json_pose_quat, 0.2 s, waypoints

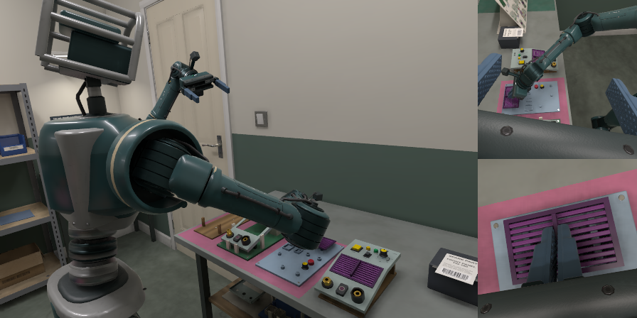R 614 -203 34, 60 0 -80, 0 -100 0, 4. L 423 65 541, -7 -90 -43, -97 17 -19, 110. Base. Camera -222 -725 547, 67 71 -22, 71 -70 -7
{"right": {"position": [0.614, -0.203, 0.034], "rotation": [0.001, -0.948, -0.001, -0.317], "gripper": 0.004}, "left": {"position": [0.423, 0.065, 0.541], "rotation": [0.353, 0.503, -0.679, 0.402], "gripper": 0.110}, "base": [0.000, 0.000, 0.000]}

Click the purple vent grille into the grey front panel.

{"right": {"position": [0.614, -0.202, 0.071], "rotation": [0.000, -0.946, -0.001, -0.325], "gripper": 0.000}}
